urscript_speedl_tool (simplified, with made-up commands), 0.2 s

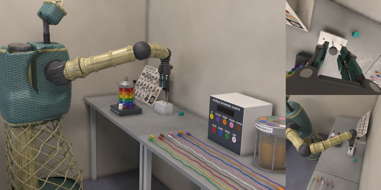R 168 571 2731, 0 100 0, 50 0 -87, 38. Base. Camera 780, 0 23 97, 100 -2 0

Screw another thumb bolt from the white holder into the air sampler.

speedl(in_tool([0.000, -0.002, 0.037, 0.00, 0.00, 0.00]), a=5)
rq_move(170)
set_base([0.000, 0.000, 0.00])
